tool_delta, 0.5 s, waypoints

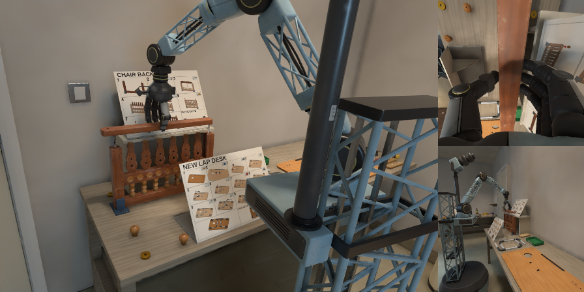R -229 362 1185, -5 100 5, -55 -7 83, 40, tips 0 -34 175, 30 29 178, 0 29 178, -30 29 178. Base. Camera 1469, 2 35 93, 100 -6 0

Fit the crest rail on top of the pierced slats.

R473516509500499500485t500526491i500486496m500487496r500486496 B500500500
